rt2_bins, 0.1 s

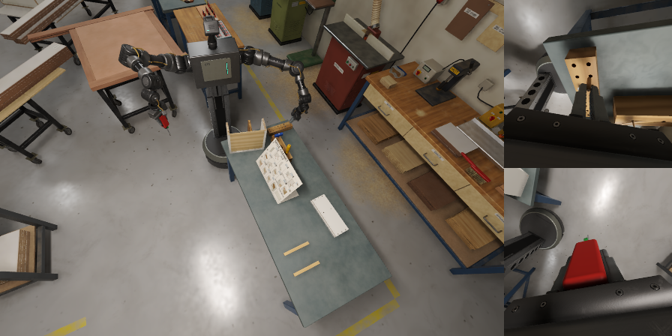R 505 -425 507, 0 0 -100, 72 -69 0, 42. L 392 583 107, -8 -33 -94, 98 -22 0, 8. Base. Camera 1526 -146 1575, -45 15 -88, 26 96 4

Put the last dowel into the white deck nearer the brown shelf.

0 128 128 128 128 128 128 180 131 113 139 128 128 134 255 128 128 128
